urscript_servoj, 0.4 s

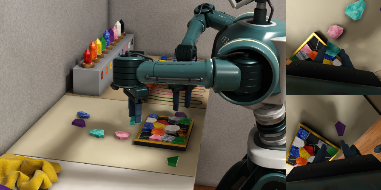R joints 98 53 -117 140 -103 73 -55, 279 -178 67, 0 1 -100, -61 -80 0, 47. L joints 88 13 -100 95 -92 80 -59, 416 -10 73, 0 0 -100, 63 -78 0, 45. Torso joints 391. Base. Camera 17 1420 715, 24 -91 -35, -96 -26 3
servoj([1.7091, 0.9225, -2.0366, 2.4472, -1.7914, 1.2729, -0.9545]) # right
rq_move(146) # right
servoj([1.5444, 0.2273, -1.7439, 1.6571, -1.6127, 1.3931, -1.0296]) # left
rq_move(152) # left
set_torso([0.391])
set_base([0.000, 0.000, 0.0000])

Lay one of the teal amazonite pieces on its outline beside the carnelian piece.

servoj([1.7127, 1.1141, -2.1121, 2.4292, -1.8436, 1.2554, -1.2652]) # right
servoj([1.5514, 0.2925, -1.7871, 1.8384, -1.6366, 1.3576, -1.0762]) # left
rq_move(165) # left
